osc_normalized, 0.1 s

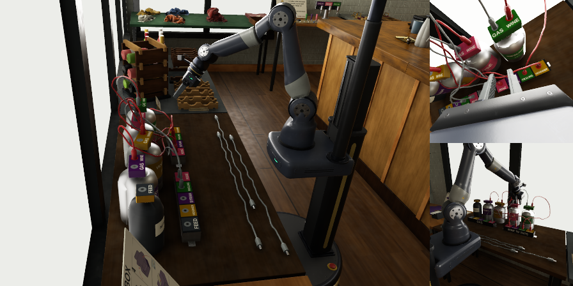R 569 -187 285, 59 2 -81, -17 -97 -15, 28. Base. Camera 698 1295 891, -18 -85 -49, -98 17 6

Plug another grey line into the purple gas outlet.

[-0.162, 0.062, -0.010, 0.058, 0.058, -0.061, 0.49, 0.000, 0.000, 0.000]
